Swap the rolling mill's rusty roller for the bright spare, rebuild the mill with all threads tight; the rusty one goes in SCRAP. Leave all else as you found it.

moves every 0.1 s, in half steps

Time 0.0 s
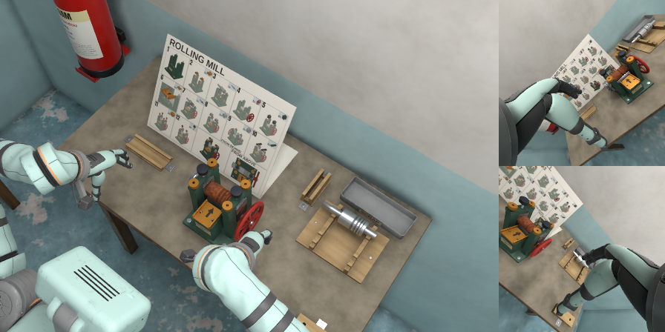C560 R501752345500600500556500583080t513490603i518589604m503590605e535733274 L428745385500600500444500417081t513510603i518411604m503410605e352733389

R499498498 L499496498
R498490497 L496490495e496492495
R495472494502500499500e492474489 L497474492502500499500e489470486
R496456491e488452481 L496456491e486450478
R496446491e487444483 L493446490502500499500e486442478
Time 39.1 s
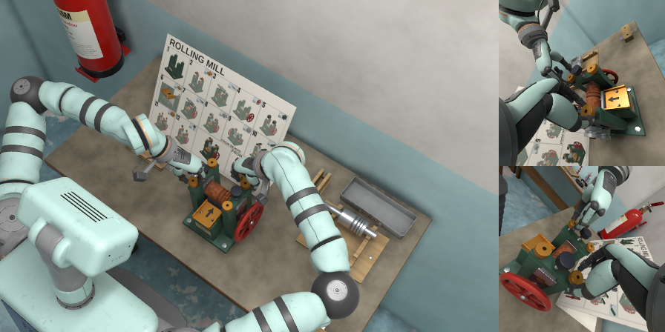C560 R497783405500600500421500561018t513518605i513561606m506537558e541747325 L465782406500600500400500503010t513476604i513445605m506463553e375741438

Rm500500504
Rm500500504
R498498497t500504500i500496500
Rt500505500i500494500
Rt500505500
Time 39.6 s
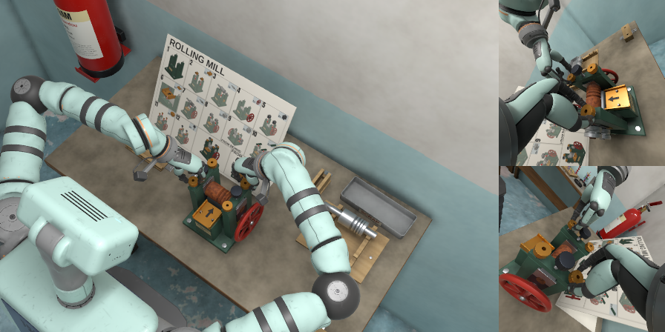C560 R497783405499600500421500561013t513521605i513557606m506537562e541747324 L465782406500600500400500503010t513476604i513445605m506463553e375741438

Rt500505500i500494500
Rt500503499i500496499
Rt500509498i501490497m500500498
Rt501515495i502484494m500500497
Rt501516495i502484494
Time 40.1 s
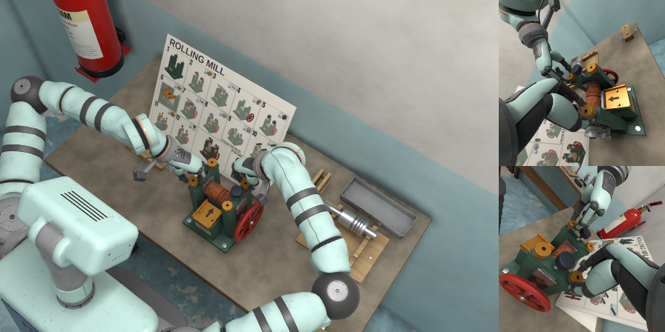C560 R497783405499600500421500561010t513522604i513554605m506537560e541747324 L465782406500600500400500503010t513476604i513445605m506463553e375741438

R499496498502494499500t501517495i502484495m500500497
R499496498500468497500t501514496i502486496m500500497
R499498498499440498500t500509498i501491498
R499498498498428501500t500508499i501491498m500500497
R499496498501430502500t500509498i502489497
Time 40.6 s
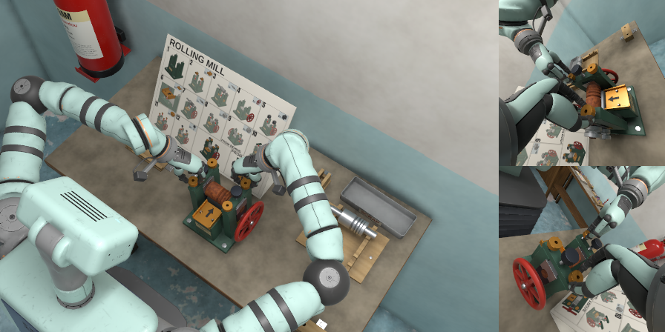C560 R497783405500600500402500520011t513522605i512555606m506537556e538750332 L465782406500600500400500503010t513476604i513445605m506463553e375741438

R499494498500458500500t500511497i502487496m500500498
R499490498499486498500t500513496i502486495m500500498
Rt500515496i502484495m500500498
Rt500510497i502490497m500500498
Rt500508498i501493498m500501498
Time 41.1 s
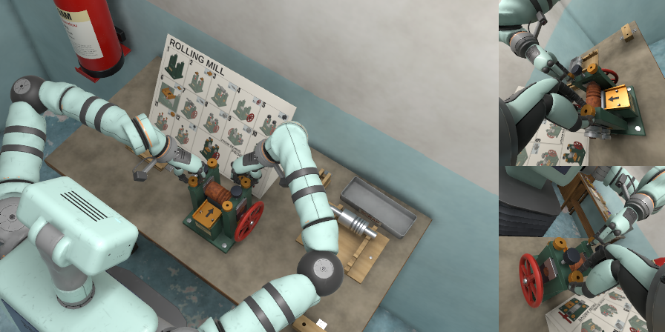C560 R497783405500600499400500508011t513522604i513554605m506537553e535750336 L465782406500600500400500503010t513476604i513445605m506463553e375741438

Rm500501499
R499494498 L499494498
R498480497 L499478498i503517494
R499468496500502500500 L499460498
R508468494500506500500 L492448503500506500500
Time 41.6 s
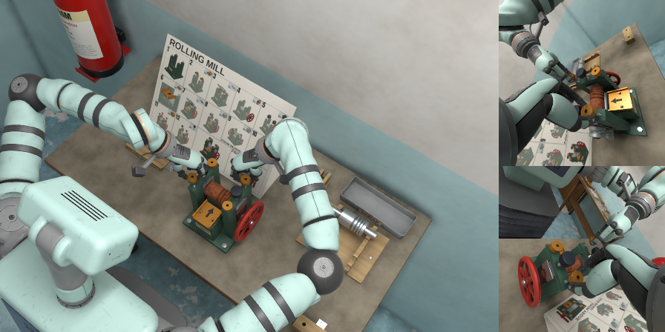C560 R498778405500600499400500509011t512522604i513555605m506538553e535748336 L465777406500600500400500504010t513476604i513445605m506463553e374738437

R517478493500510500500 L485446511500512500500
R531502492500518500500 L478470524500522500500
R548524488500528500500 L467502536501532502500
R560540484500534500500 L461534548501540502500
R567550483502538499500e527524446 L456556552500544500500
